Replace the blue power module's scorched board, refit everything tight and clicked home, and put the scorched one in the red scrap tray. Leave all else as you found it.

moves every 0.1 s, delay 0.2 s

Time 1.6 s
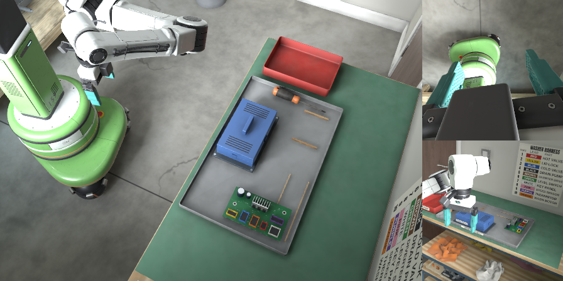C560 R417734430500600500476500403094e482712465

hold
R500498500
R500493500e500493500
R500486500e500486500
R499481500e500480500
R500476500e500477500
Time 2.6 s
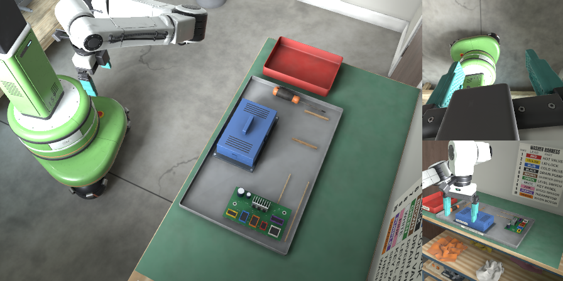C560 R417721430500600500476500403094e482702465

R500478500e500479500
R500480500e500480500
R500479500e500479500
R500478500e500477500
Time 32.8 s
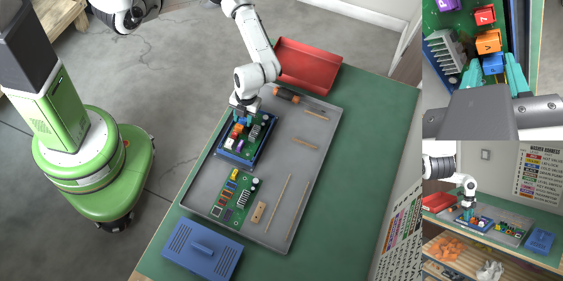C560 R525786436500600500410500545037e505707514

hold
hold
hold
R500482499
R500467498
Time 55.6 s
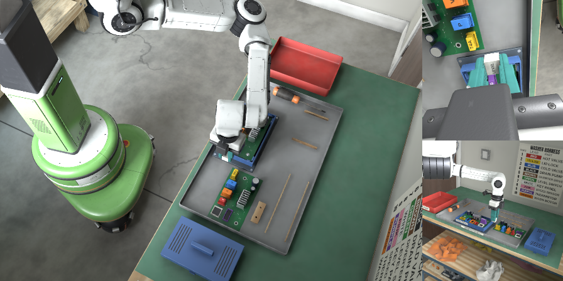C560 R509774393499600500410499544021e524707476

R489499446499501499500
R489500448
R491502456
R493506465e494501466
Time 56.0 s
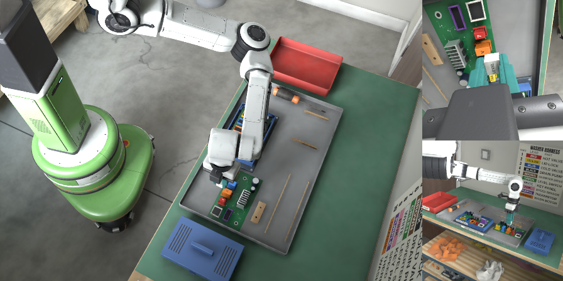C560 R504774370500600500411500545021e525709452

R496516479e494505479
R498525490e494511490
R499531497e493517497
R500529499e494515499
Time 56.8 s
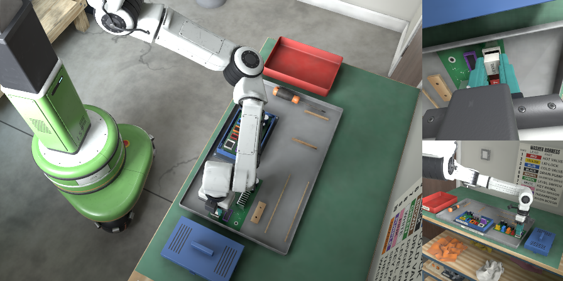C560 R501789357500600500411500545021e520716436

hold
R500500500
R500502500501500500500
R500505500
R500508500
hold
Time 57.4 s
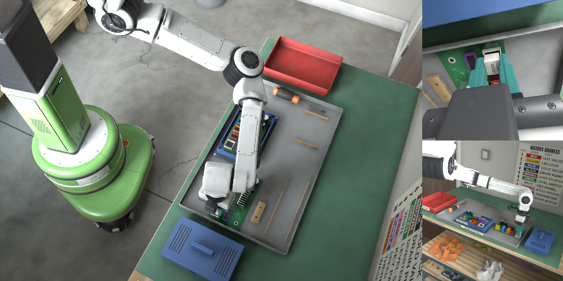C560 R501790357500600500411500545021e520716436

hold
hold
R500500501500500500515
R500500501500500500510
R500500500
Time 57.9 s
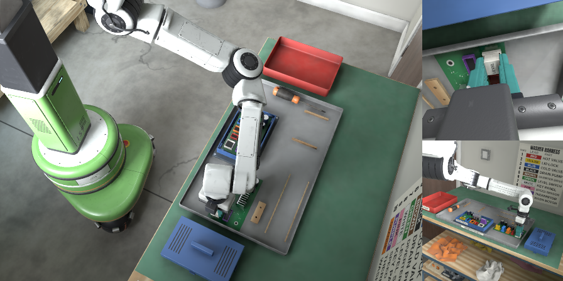C560 R501791357500600500411500545021e520717436

hold
hold
hold
R500490500
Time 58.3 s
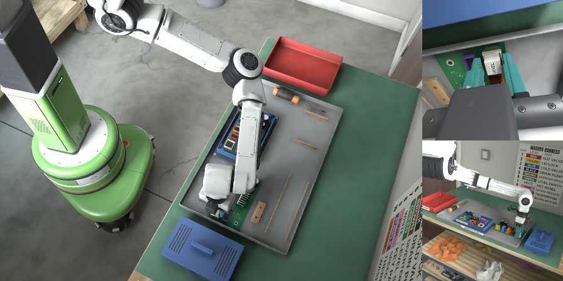C560 R502791357500600500411500545031e520717436

R500472500
R501464502
R502470506e508483506
R506481517500500500490
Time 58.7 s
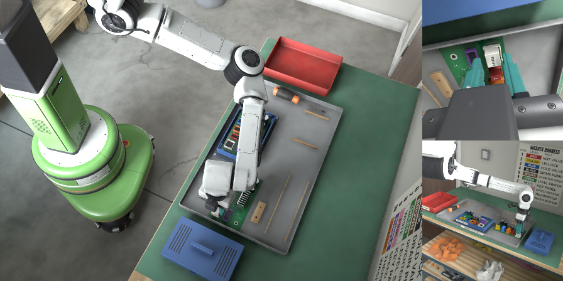C560 R502784357500600500411500545031e521715436

R512489533
R517495546
R518499550e505497553
R518500551e502495554
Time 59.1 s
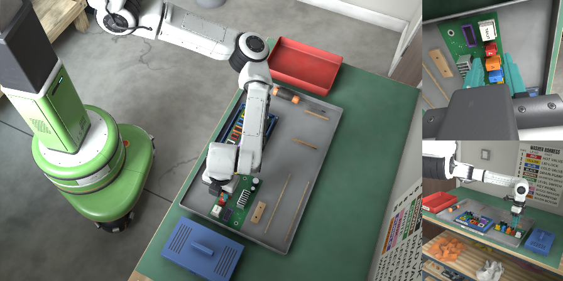C560 R505777367501600500411501545031e524710444

R519499551500499500500e499493554
R519499552
R519499551
R518500549501500501500
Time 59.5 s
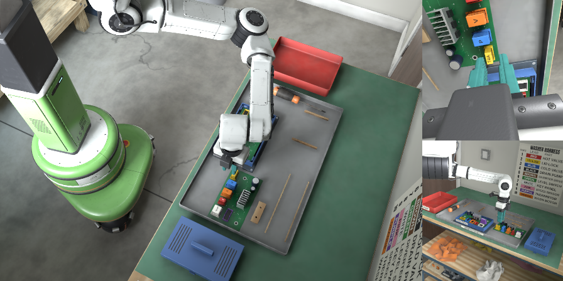C560 R513777388501600499410501544021e525708467

R517502547
R512506536
R506510519
R502509505
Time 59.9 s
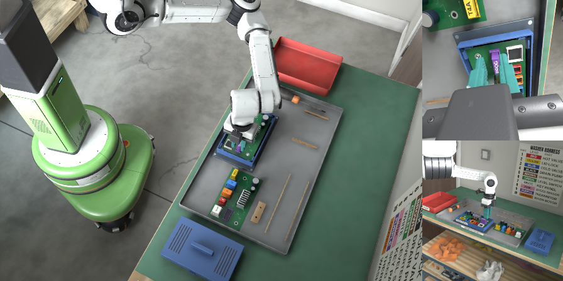C560 R520777409500600500410500544021e520707488

R500505500
R500501500
Re501497500
hold
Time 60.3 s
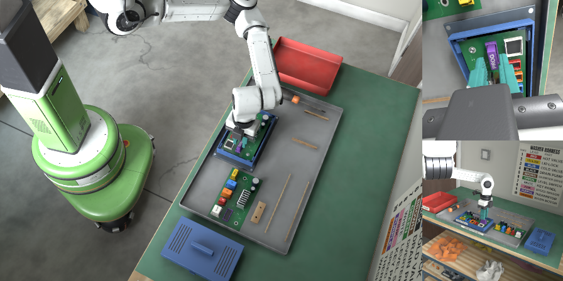C560 R521780411500600500410500545021e518708493

hold
R500504499
R500509499
R500512500
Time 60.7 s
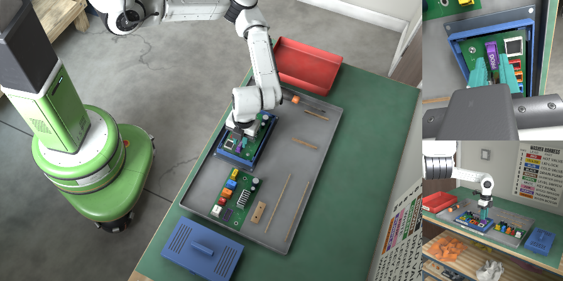C560 R521780411500600500410500544021e519707493

R499513500
R500509500
hold
hold
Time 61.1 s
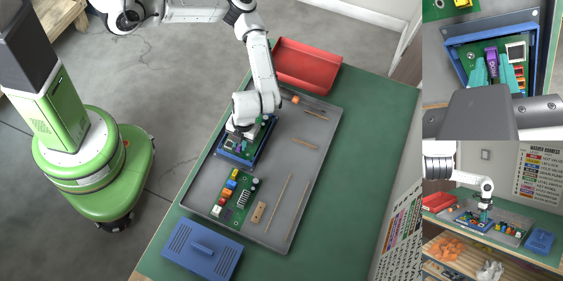C560 R521786411500600500410500545021e518710492

R499499500500499500479
hold
R500500500
hold
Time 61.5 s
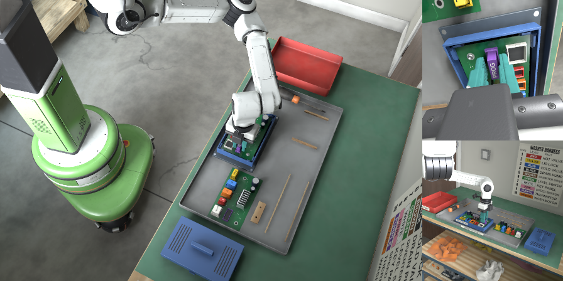C560 R521786411500600500410500544021e518710492

hold
hold
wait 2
R500489498
R499479493
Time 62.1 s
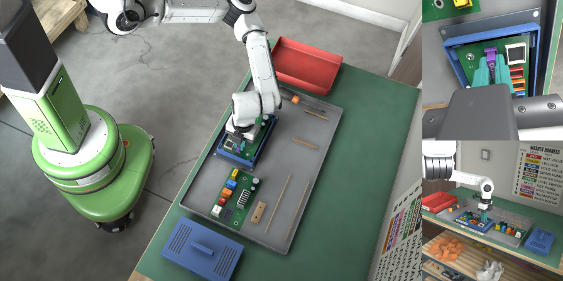C560 R521786411500600500410499544011e518710492

R496480478
R492490463500501500500e514497464
R490497453
R490498450
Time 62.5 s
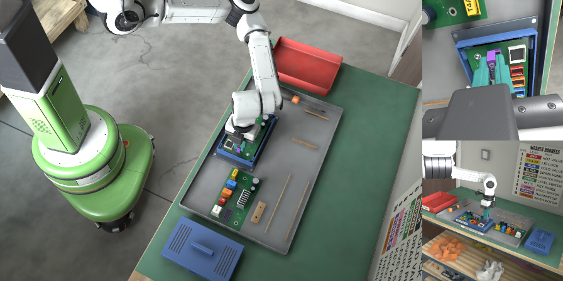C560 R520780405500600500410500544011e520708489

R489500449
R489500449
R489500449e503500447
R490499449500500499500
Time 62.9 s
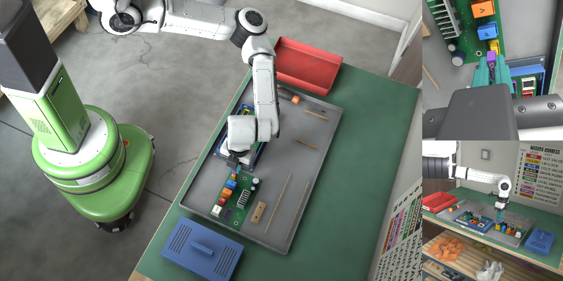C560 R516779384500600501410500544011e524710468

R490499449
R490501451
R492506464
R495512478
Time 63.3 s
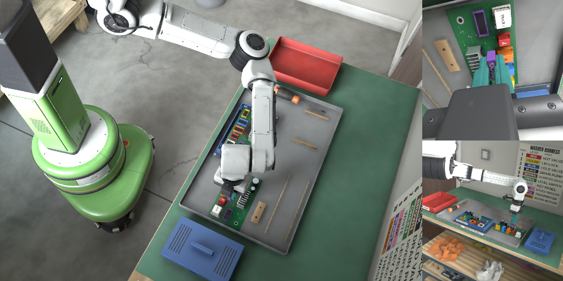C560 R512779363500600501410500544011e524710446

R499520490
R500525496e495509495
R500518500
hold
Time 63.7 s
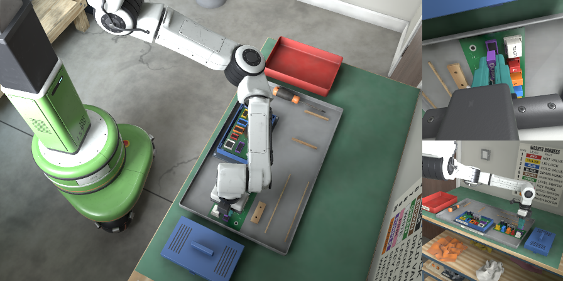C560 R510786354500600501410500545011e521713435

hold
hold
R500501500
R500502500
R499506500
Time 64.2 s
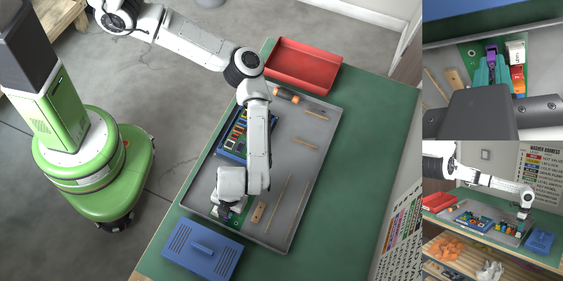C560 R510789354501600501410500545011e520714434

R499508500
R500506500
hold
hold
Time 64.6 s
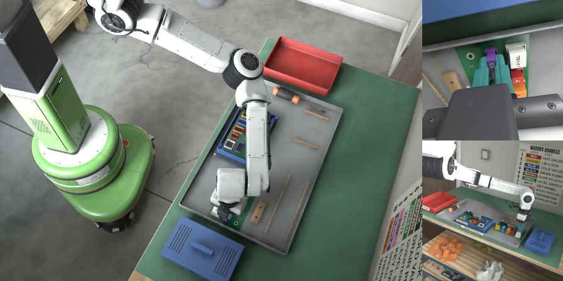C560 R510791354500600501410500544011e520716434

R500500500500500500515
R500500500500500500510
hold
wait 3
R500497500
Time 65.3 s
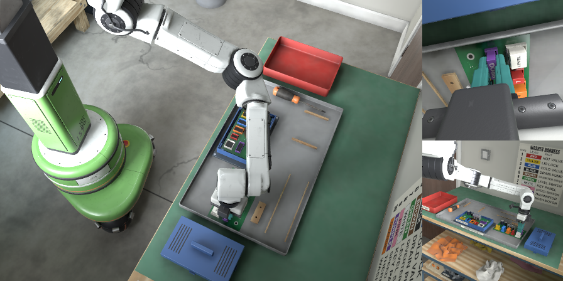C560 R510791354500600500410500544017e520716434

R501484502
R503472505500499500500
R510475515500494500500
R517486525500489500531
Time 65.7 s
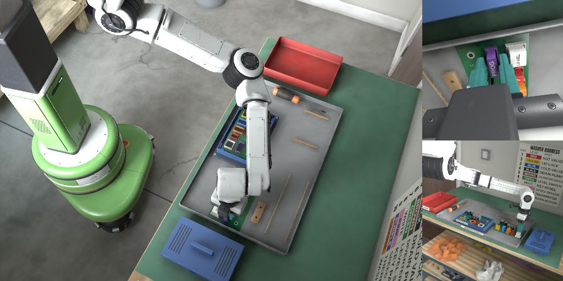C560 R510789354500600500410500545021e520715434

R525495536500484500500e507497537
R529499543500481500500e506498544
R532500548500480500500e503500548
R533500548500480500500e500502548
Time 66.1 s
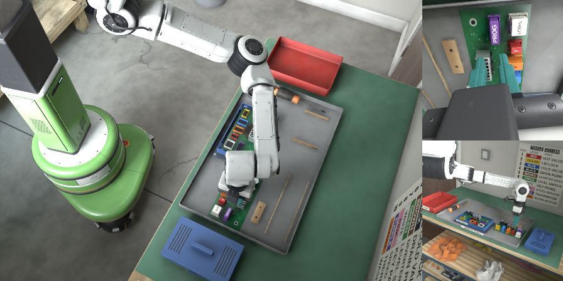C560 R517782364501600500405500531021e524712445

R533499548500480500500e497501545
R532500548501480500500e495500543
R532500548500480500500e494499541
R532500548500480500500
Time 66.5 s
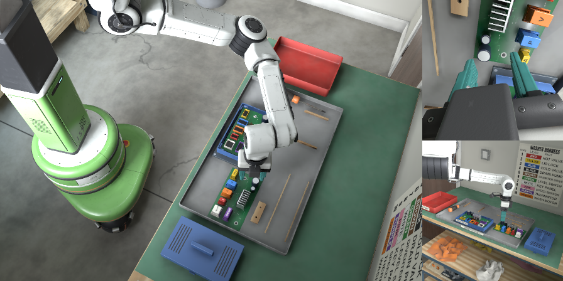C560 R531782384501600500400501502052e524712466

R533499548500480500500
R533499548500480500500
R533500548500480500500e490497530
R532500547500480500500
